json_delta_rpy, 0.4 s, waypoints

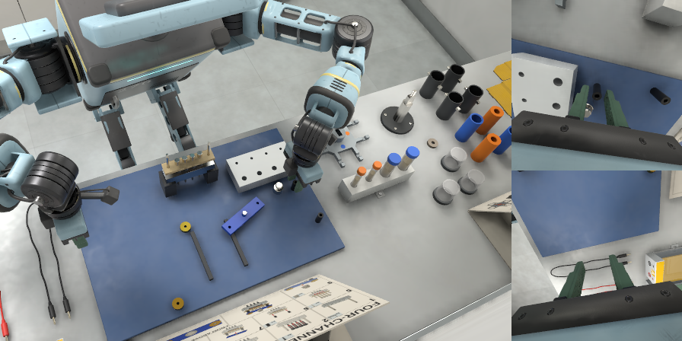R 486 -315 181, 0 0 -100, 100 -9 0, 42. L 531 215 44, 0 -1 -100, 100 -9 0, 28. Base. Camera 943 -278 1066, -41 34 -85, 50 86 11

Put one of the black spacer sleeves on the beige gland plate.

{"right": {"position": {"x": -0.9, "y": 0.4, "z": 0.0}, "rotation": {"roll": 0.5, "pitch": 0.0, "yaw": -0.1}}, "left": {"position": {"x": 0.0, "y": 0.0, "z": -2.0}, "rotation": {"roll": 0.4, "pitch": 0.1, "yaw": 0.0}, "grip": 0.09}, "base": {"forward": 0.6, "left": 0.7, "turn_left": 0.0}}
